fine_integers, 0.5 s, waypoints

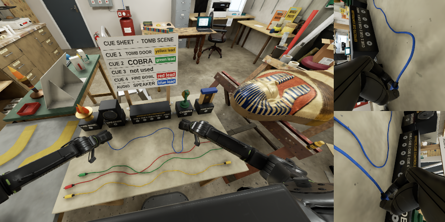R 499 -184 58, 47 -30 -83, 47 88 -5, 3, tips 13 28 105, 13 49 106, 6 38 53, -9 36 47, -18 35 43. L 496 308 48, 43 39 -81, -51 85 13, 4, tips 13 -27 104, 14 -48 106, 6 -38 53, -9 -36 47, -19 -35 43. Base. Camera 129 -11 682, 64 -10 -76, -15 -99 0
49898,-18408,5800,6072,24981,-2462,292,1293,2791,10463,1318,4882,10554,569,3804,5310,-889,3567,4696,-1834,3468,4311,49552,30787,4790,-6332,24857,3818,363,1321,-2678,10431,1415,-4786,10604,554,-3816,5299,-866,-3604,4744,-1853,-3523,4298,0,0,0

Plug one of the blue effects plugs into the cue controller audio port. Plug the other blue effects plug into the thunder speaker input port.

50791,-10020,5400,762,25665,-969,0,1455,4292,9988,1572,3444,10010,567,3805,5302,-860,3550,4701,-1773,3390,4379,51259,27049,4641,-1045,25617,2839,0,1417,-4254,9932,1576,-3347,10049,552,-3818,5267,-866,-3604,4649,-1838,-3520,4239,-4,0,0
